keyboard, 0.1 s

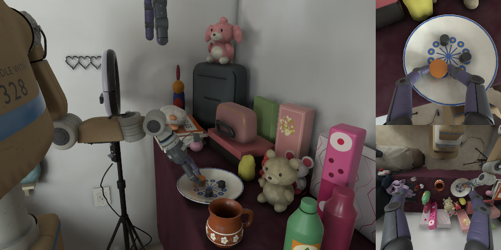R -55 14 494, 0 100 0, -25 0 97, 126, tips 0 -74 146, 0 74 147. L 34 468 793, 57 82 2, 4 0 -100, 32, tips 0 25 146, 0 -24 146. Camera 496, 0 34 94, 100 0 0

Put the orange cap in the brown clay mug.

L> r2 x14
